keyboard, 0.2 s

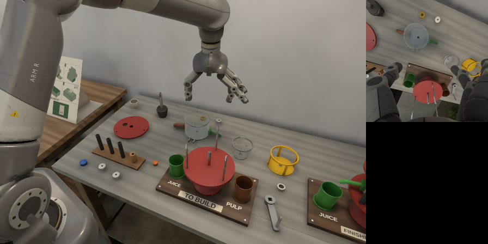R 84 416 682, 3 100 6, 99 -2 -15, 123, tips 0 -74 176, 30 124 157, 0 72 178, -30 124 157. Base. Camera 658, -2 61 79, 100 3 0

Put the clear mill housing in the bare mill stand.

> a16 f36 w45 k2 e10 j1
